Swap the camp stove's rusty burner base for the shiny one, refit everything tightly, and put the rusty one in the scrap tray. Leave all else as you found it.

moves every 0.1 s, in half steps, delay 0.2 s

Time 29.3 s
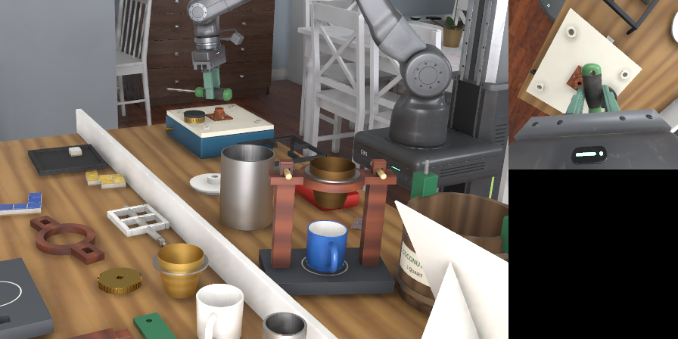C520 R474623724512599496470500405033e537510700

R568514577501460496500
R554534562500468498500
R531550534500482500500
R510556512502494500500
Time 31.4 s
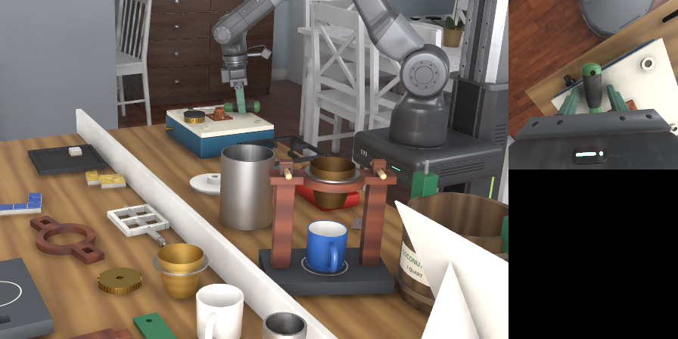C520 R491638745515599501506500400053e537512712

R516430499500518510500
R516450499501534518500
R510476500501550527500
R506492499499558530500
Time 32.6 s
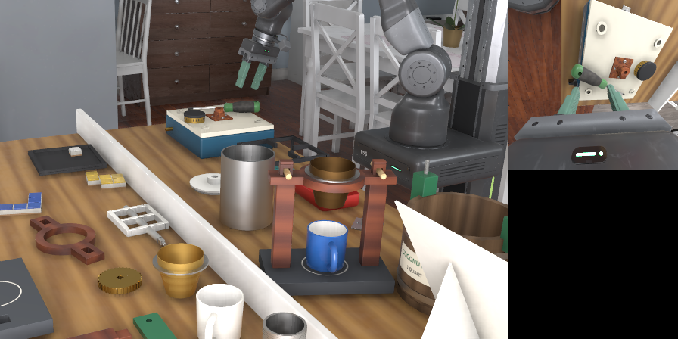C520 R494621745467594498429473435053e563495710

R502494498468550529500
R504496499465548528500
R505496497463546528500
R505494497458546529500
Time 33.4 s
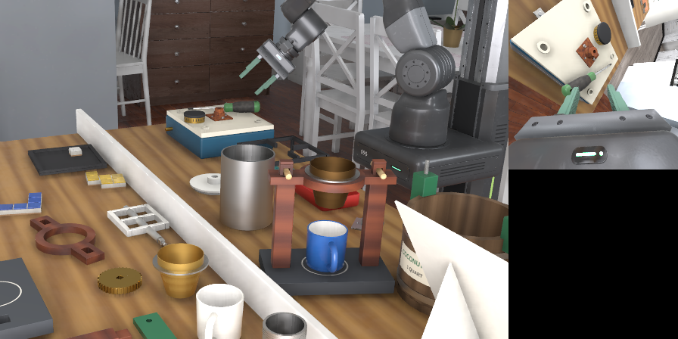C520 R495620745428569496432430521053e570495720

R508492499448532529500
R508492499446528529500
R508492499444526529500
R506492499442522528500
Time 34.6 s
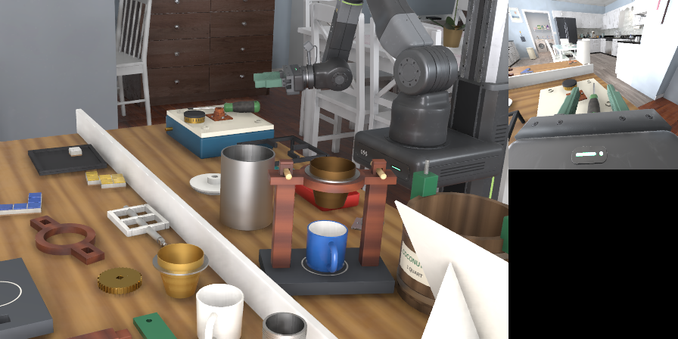C520 R499616745400508494494496600053e561518757

R498506498500500500500
hold
R500500498
R500500498
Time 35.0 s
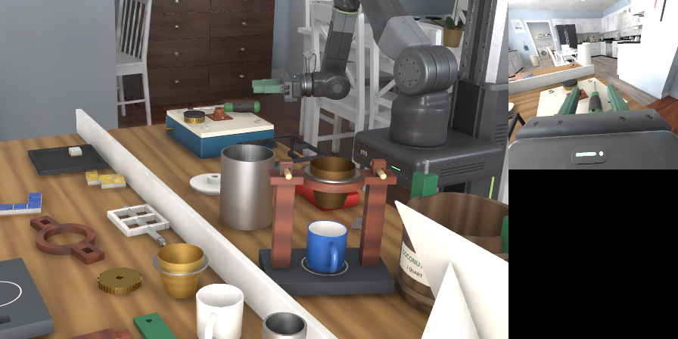C520 R498620745400506493493500600053e558523761

hold
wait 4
R498500498
hold
hold
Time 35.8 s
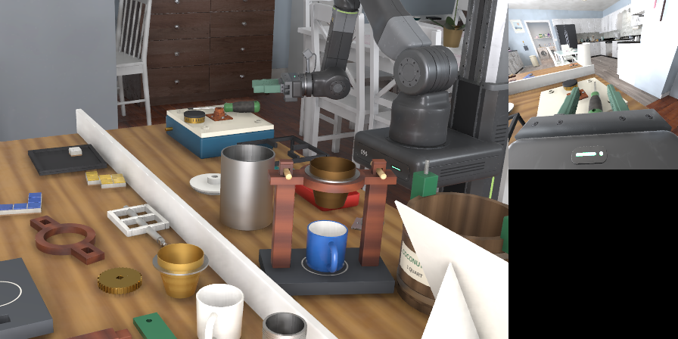C520 R498620745400506494494500600053e558523761

R500500498
hold
R498502498
R486518498
R472538497
R462550497500502500500
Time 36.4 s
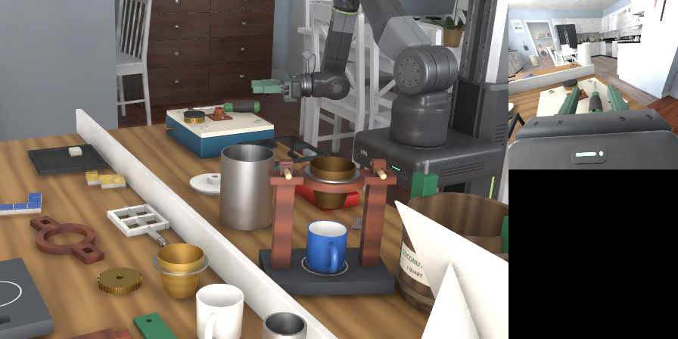C520 R498621745400506494494500600053e558524761

R462554495
R472548495
R484536497
R494518499
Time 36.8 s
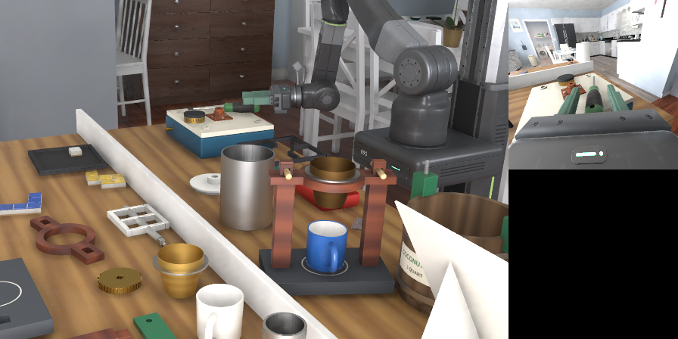C520 R490631745400506494494500600053e548534764

hold
hold
R500498498500500500460
R500500498500500500460
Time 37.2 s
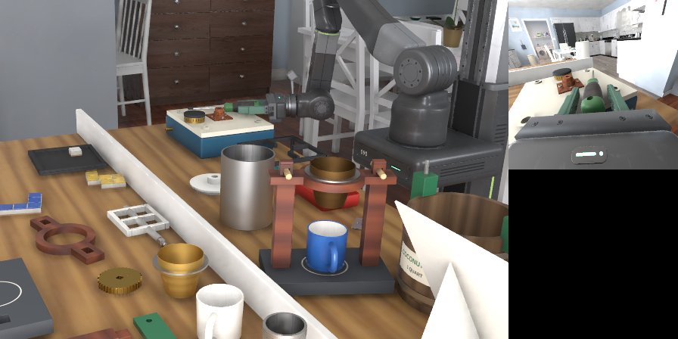C520 R488636745400506494494500600053e545540765

R500500498500500500460
R500498498500500500460
R500498498500500500490
R502498498502500500490
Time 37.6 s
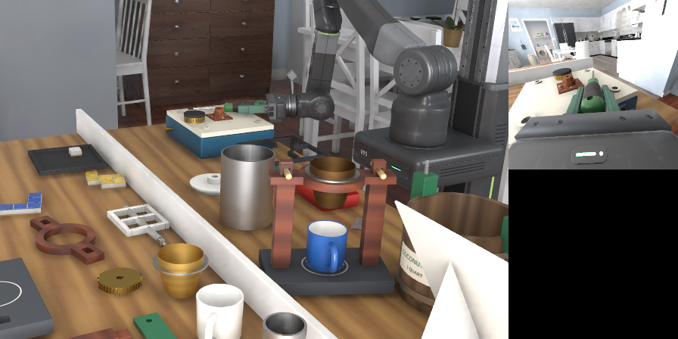C520 R488636745400506494494500600033e544540765

R502498498502500500490
R500498498500500500500
hold
hold
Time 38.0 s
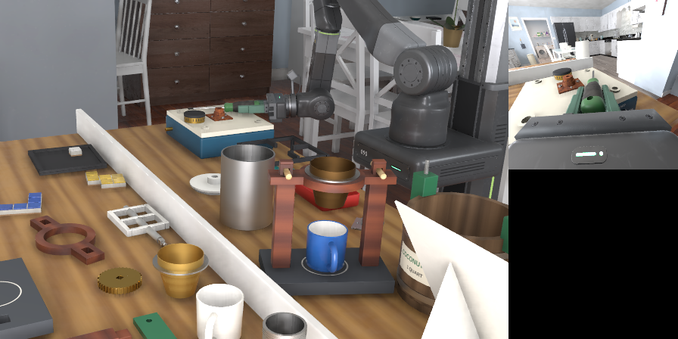C520 R488636744400506494494500600033e545540765

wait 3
R500480498501500492500
R500458498501500482500
R501434494503500472500
R501420494504500466500
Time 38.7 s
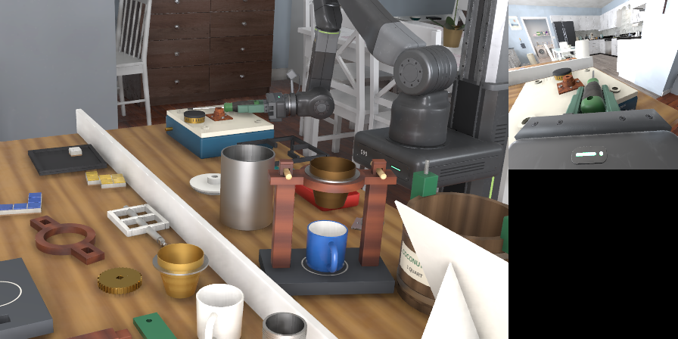C520 R488634745401508494494500600033e546536763

R502416490505498460500
R502420486503498458500
R500428488503500460500
R500436490505502462500
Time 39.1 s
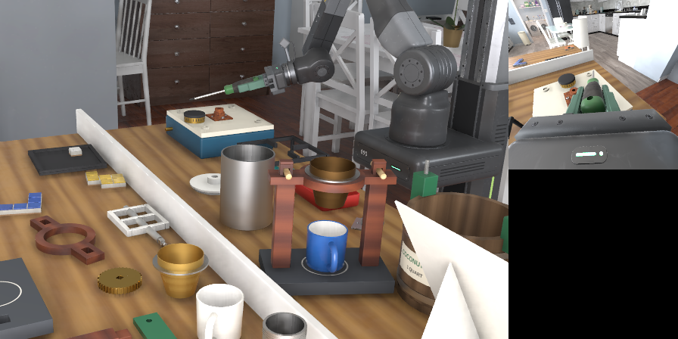C520 R488619743406533494493499600033e560507740

R499446492504502464500
R498454489504500468500
R496460489504500468500
R494464487502500468500
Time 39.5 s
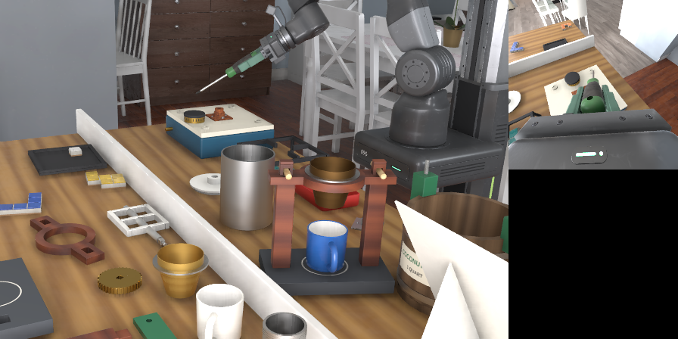C520 R488605741419558495493499600033e577491713

R492466486502500466500
R491472484503500462500
R487474483505500458500
R482480485505500458500
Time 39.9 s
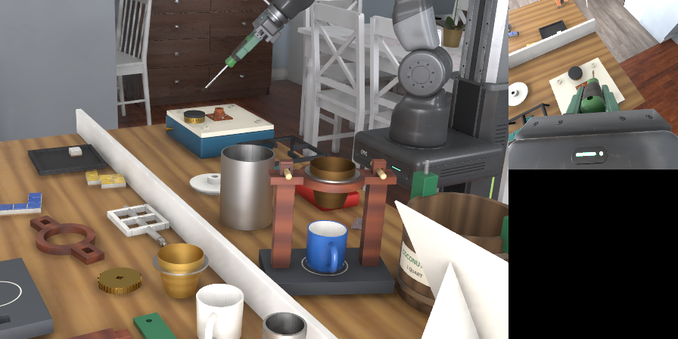C520 R487597738435576495491499600033e582488703

R480488488503500458500
R475498490503500458500
R472506489503500458500
R470510489503498462500
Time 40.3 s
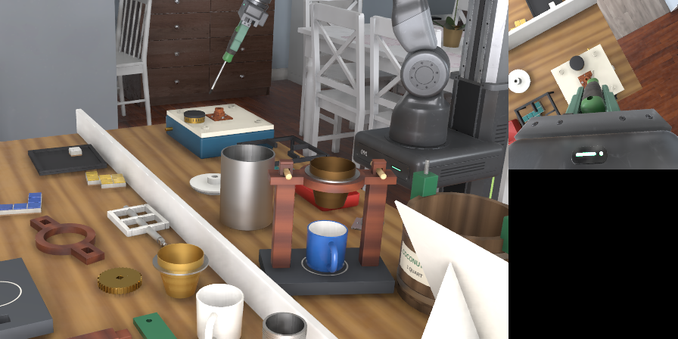C520 R483592735462592498490498600033e576490701

R471512493502498468500
R476512496501500474500
R483512495501500482500
R489508496502500488500
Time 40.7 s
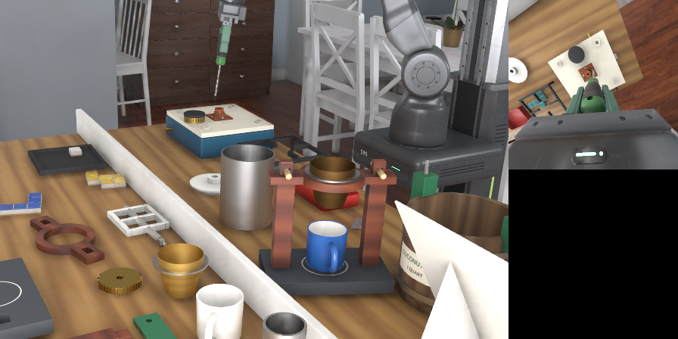C520 R477594733487599500489499599033e560496702

hold
hold
hold
hold
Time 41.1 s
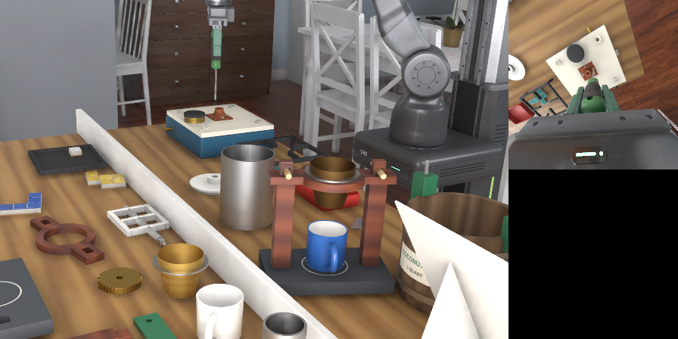C520 R473596733500600501489499599033e552500702

hold
hold
hold
R504496501
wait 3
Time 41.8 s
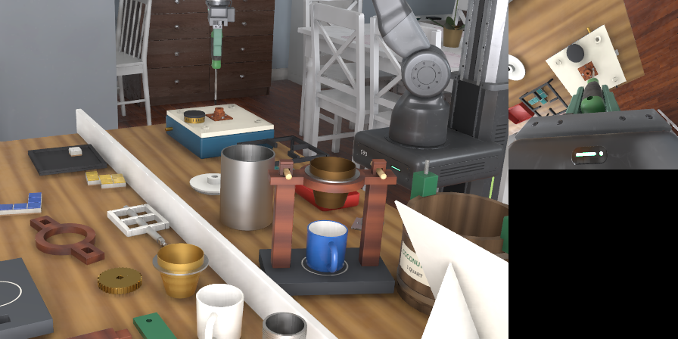C520 R473596733500600501489499599033e552500703

R503508496
R505518497
R505522497
R502520498
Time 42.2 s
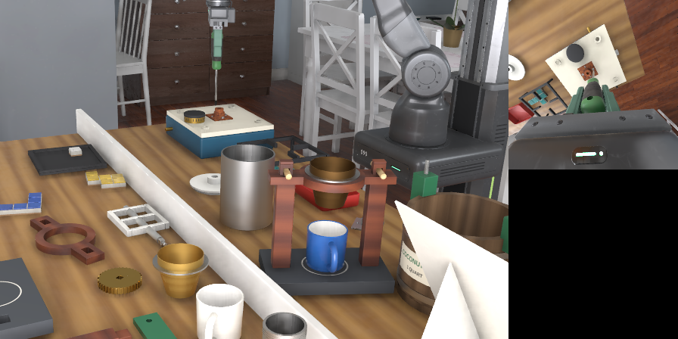C520 R473597733500600501489500599033e552500703

R502520498
R502518502498490500500
R502510502498450500500
R504508499500408500500
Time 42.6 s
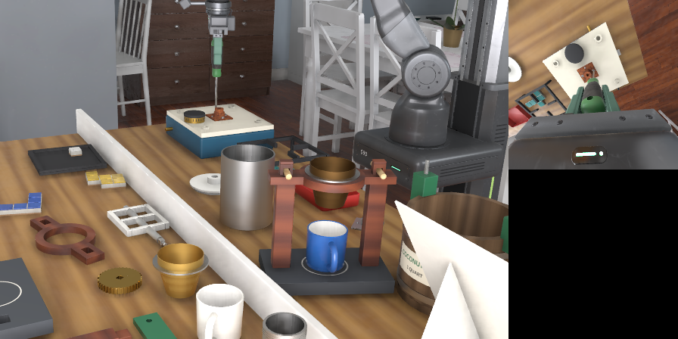C520 R473602733500600501489499599033e550501703

R502506498500386500500
R502506498500380500500
R504506499500380500500
R502506498500380500500
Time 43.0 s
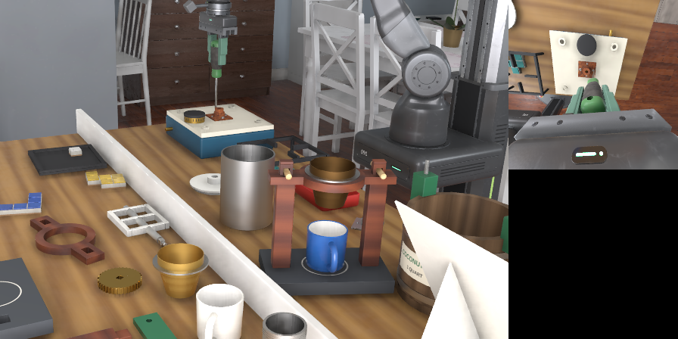C520 R473602733500600500437500578033e550501703

R502506498500380500500
R501506496500382498500
R502506498500382500500
R502506500498380500500
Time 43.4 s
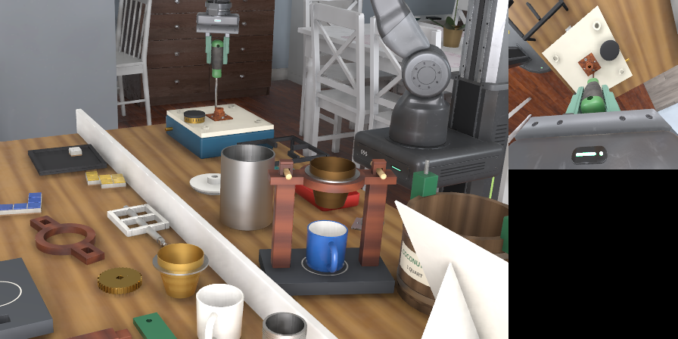C520 R473602733500600500400500500033e550501703

R504506501498380500500
R503506496500380500500
R505506495502380500500
R501506496500380498500
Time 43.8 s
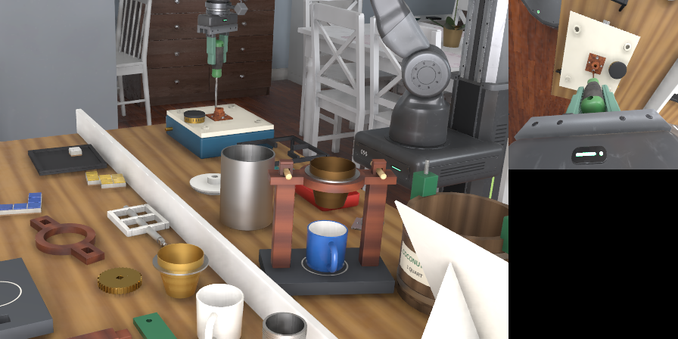C520 R473602733499600499445499416033e550501703

R503506496500382498500
R503506496500382498500
R505506497500380500500
R502506498498380498500
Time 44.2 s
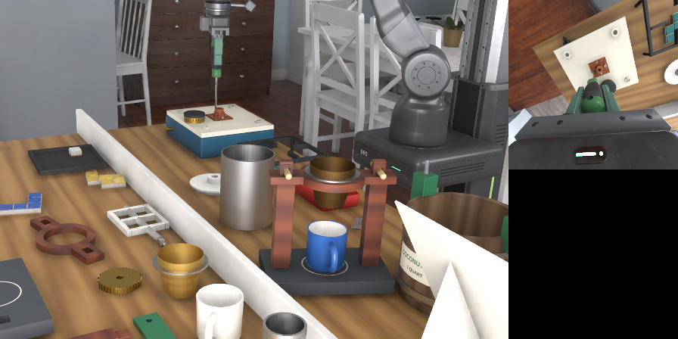C520 R473602733500600500530501405033e550501703

R502506498498380498500
R507506497500380500500
R505506497500382500500
R503506496500382498500
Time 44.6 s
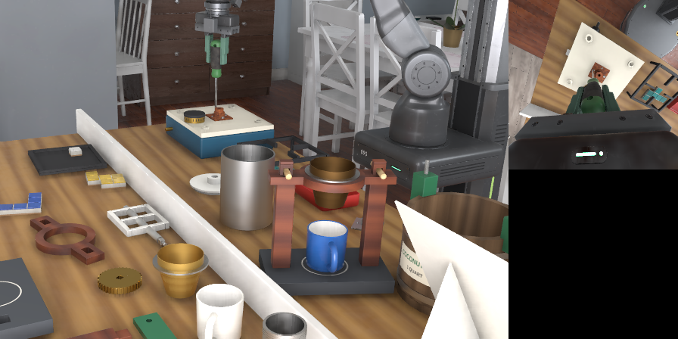C520 R473602733500600500593500464033e550501703

R502506498500380498500
R504506501498380500500
R504506501498380500500
R504506499500388500500
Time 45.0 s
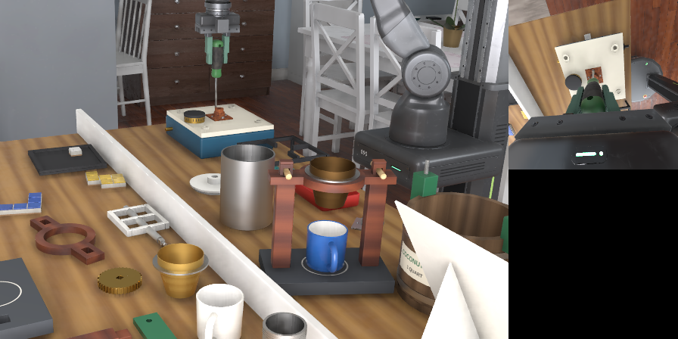C520 R473602733500600501592500539033e550501703

R504498499500430500500
R504490499500482500500
R500488498500544498500
R500490498500592498500
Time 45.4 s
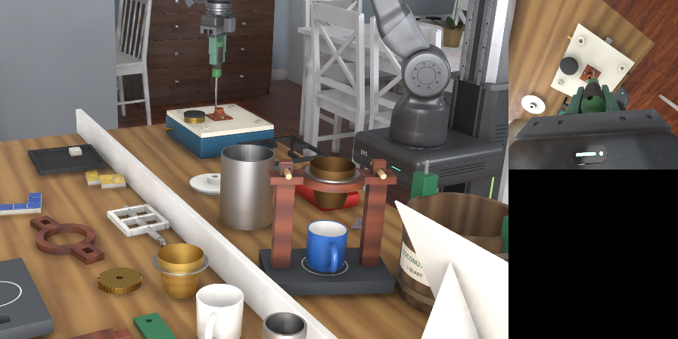C520 R473602733500600500542501591033e550501703

R502496498500612500500
R505498497502614502500
R502498498502616500500
R502498500500616500500
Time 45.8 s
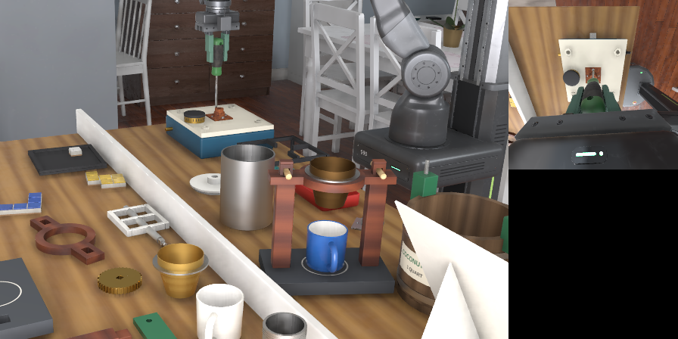C520 R473601733500600500589500546033e550501703

R502498500500616500500
R502498500500616500500
R502498498500616500500
R502498500500618500500
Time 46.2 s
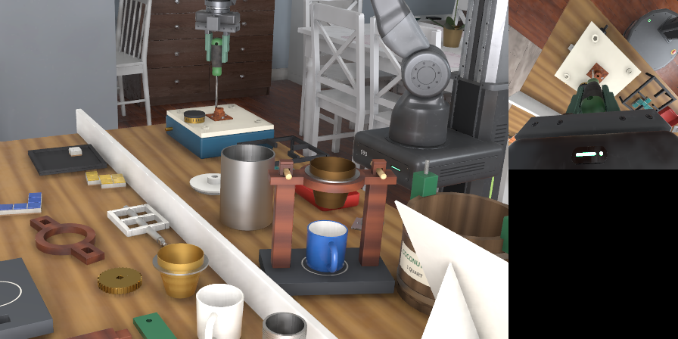C520 R473601733500600500593500462033e551501703

R502496500500618500500
R502498500500616500500
R502498498500616500500
R502498498500616500500
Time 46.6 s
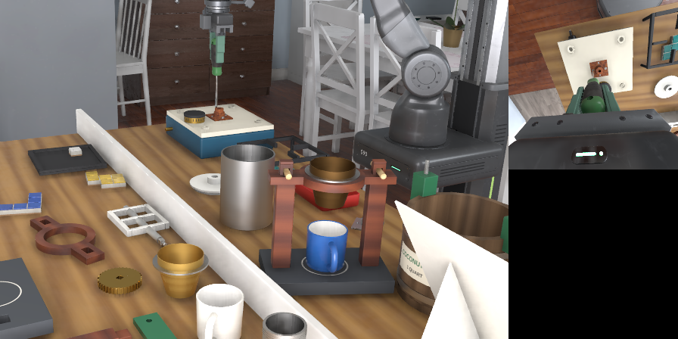C520 R473601733500600500530500405033e550501703

R502498500500616500500
R502498498502616500500
R503498496502616500500
R506498499500616502500
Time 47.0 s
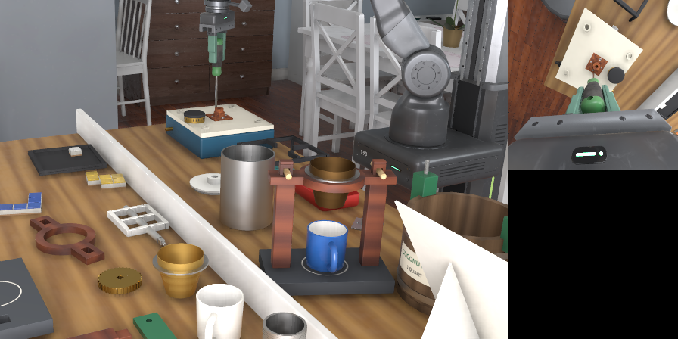C520 R473601733500600500456500410033e550501703

R506498501500618502500
R502496500500618500500
R502498498500616500500
R502500498500608500500
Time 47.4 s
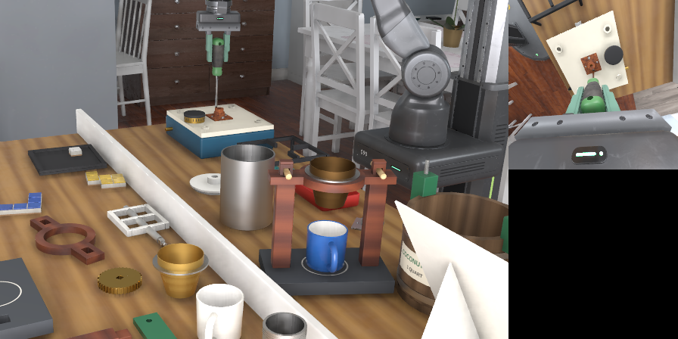C520 R473601733500600500401500487033e551501703

R502506498500568500500
R502512500500524500500
R502510500
hold
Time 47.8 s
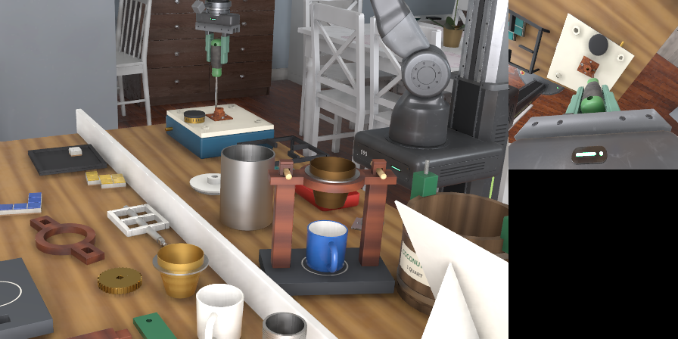C520 R473602733500600500412500548033e550501703

R502504498500500500500
hold
R502504498500492500500
R502504498500450500500
R502504498500406500500
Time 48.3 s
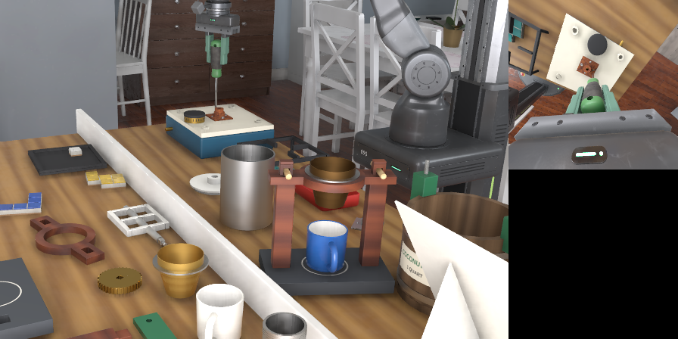C520 R473602733500600500412500548033e550501703

R503504496500386500500
R503504496500382500500
R503506496500382500500
R502506500498382500500
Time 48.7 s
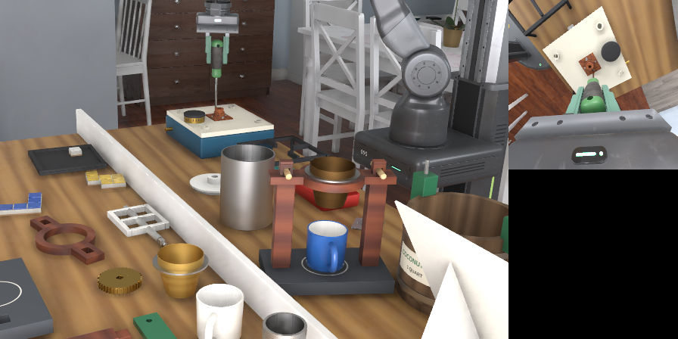C520 R473602733500600500401500483033e550501703

R502506500498382500500
R502506500498382500500
R503506496500380500500
R503506496500380500500
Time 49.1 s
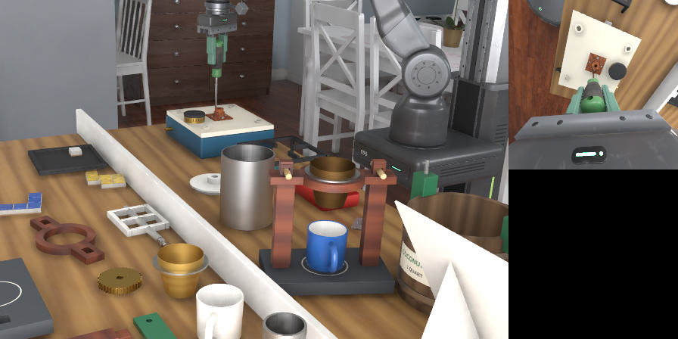C520 R473602733500600500449500414033e550501703

R505506497500382500500
R505506497500382500500
R505506497500380500500
R503506496500380498500
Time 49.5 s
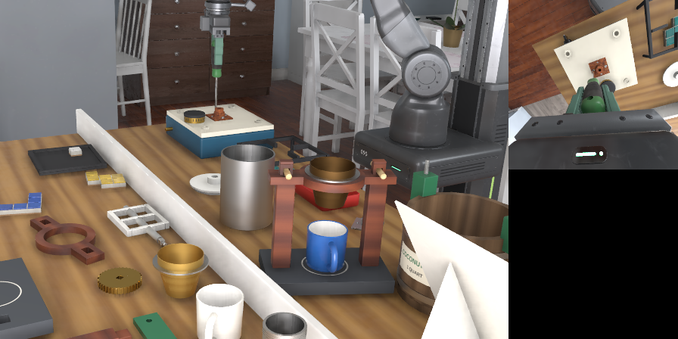C520 R473602733499600500533500406033e550501703

R503506496500382498500
R502506498498382498500
R504506501498382500500
R504506501498380500500
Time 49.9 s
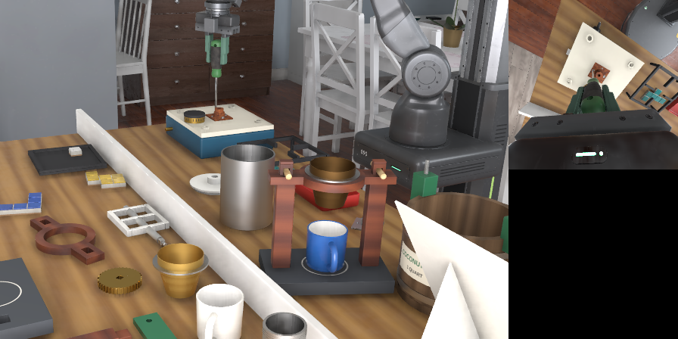C520 R473602733500600501594500465033e550501703

R504506499500380500500
R504506499500382500500
R504506499500382500500
R504504499500390500500
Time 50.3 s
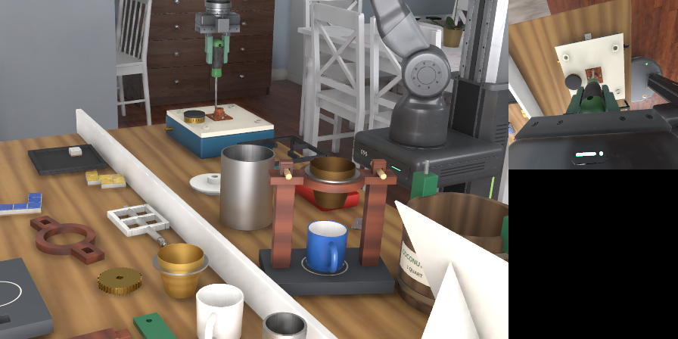C520 R473602733500600500587500550033e550501703

R504496499500430500500
R504490499500480500500
R504488499500542500500
R502492498500590500500
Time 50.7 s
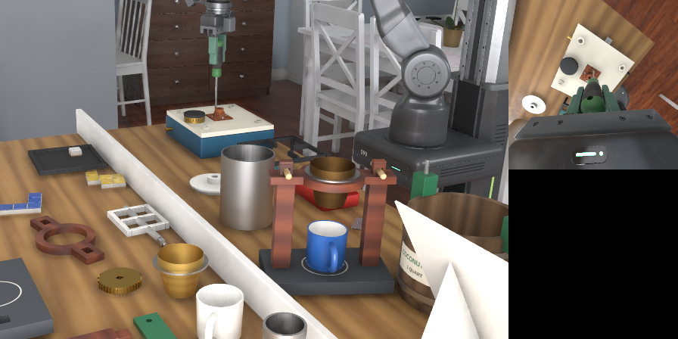C520 R473602733500600500542501591033e550501703

R502496498500612500500
R500498498500616498500
R500498500500616498500
R502498498502616500500
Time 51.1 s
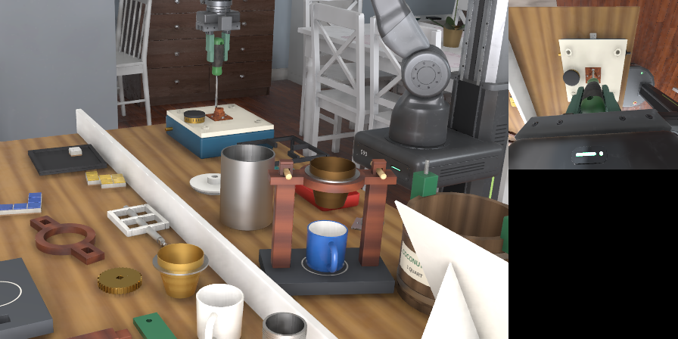C520 R473601733500600500589500546033e551500703

R502498498502616500500
R502498498500616500500
R500498500500616500500
R502498500500616500500
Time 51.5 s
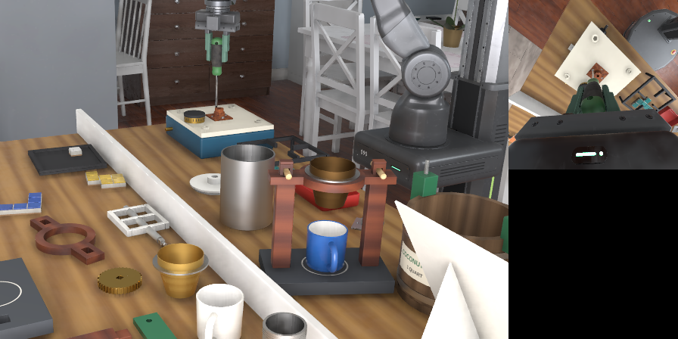C520 R473601733500600500596500472033e551501703

R502498500500616500500
R504498501500618500500
R504498501500618500500
R502498498500616500500
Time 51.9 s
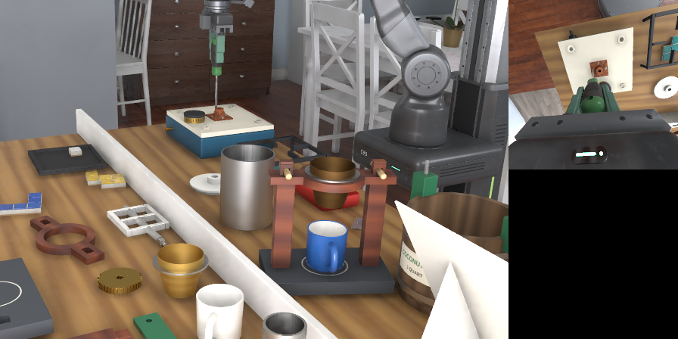C520 R473601733500600500541500409033e550501703

R503496496502616500500
R503498496502616500500
R504498499500616502500
R504498501500616502500
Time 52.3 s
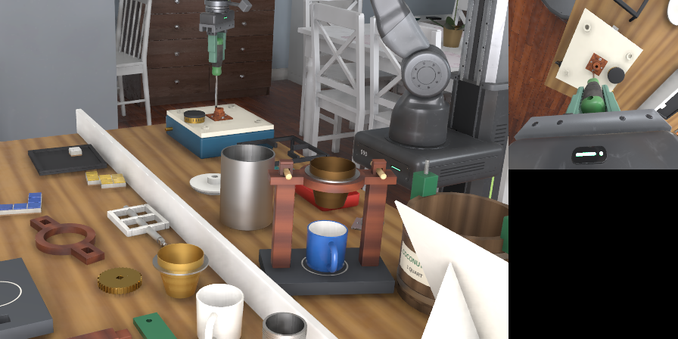C520 R473601733500600500456500410033e550501703

R502496500500618500500
R502498498500618500500
R502498500500616500500
R502498500500608500500
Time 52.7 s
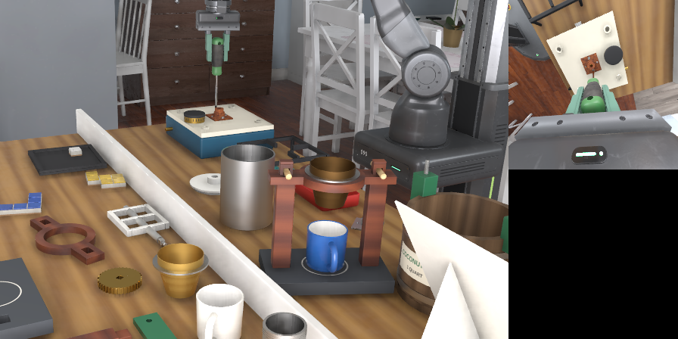C520 R473601733500600500401500487033e551501703

R502506500500568500500
R502514498
R506510499500504502500
hold
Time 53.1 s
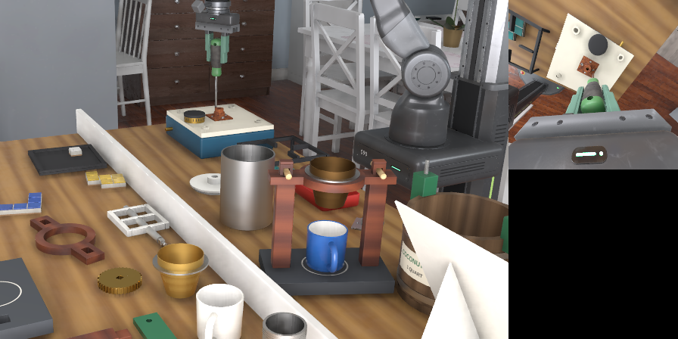C520 R473602733500600500412500547033e550501703

R502504498500500500500
hold
R500504498500490498500
R502504498500450500500
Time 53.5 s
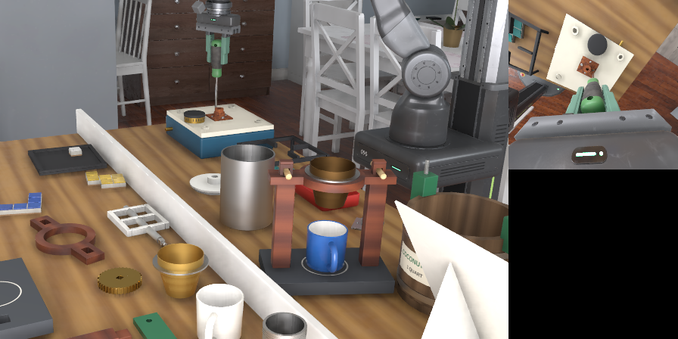C520 R473602733500600500412500548033e550501703

R502504498500408500500
R502504498500386500500
R502504498500382500500
R503504496500382500500
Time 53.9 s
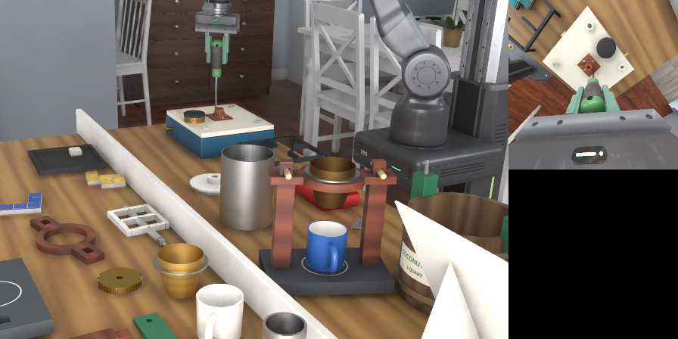C520 R473602733500600500400500505033e550501703

R503504496500382500500
R503504496500380500500
R502504498498380500500
R502504498498382500500
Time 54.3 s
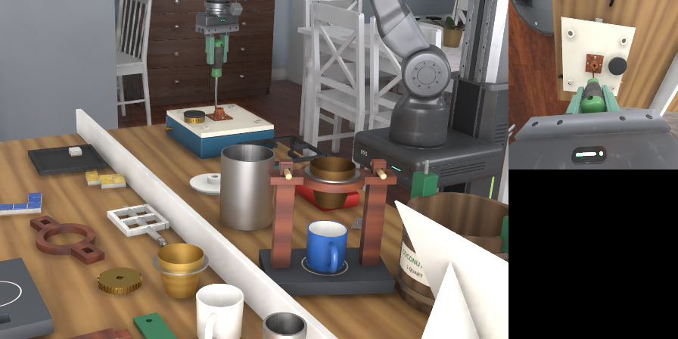C520 R473602733500600500432500427033e550501703

R505504497500382500500
R505504497500382500500
R505504497500382500500
R502504498498380498500
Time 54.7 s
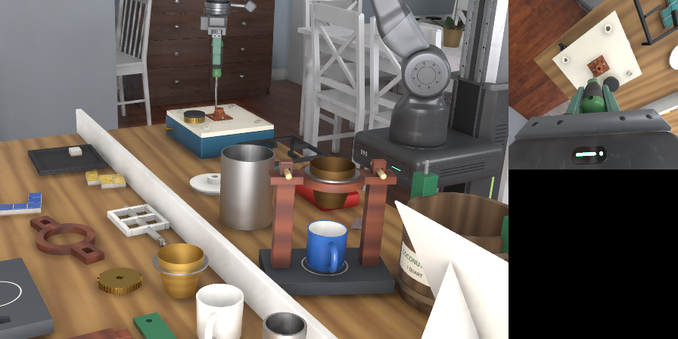C520 R473602733499600501512501401033e550501703

R502506498498380498500
R505506497500382500500
R505506497500382500500
R504506499500380500500
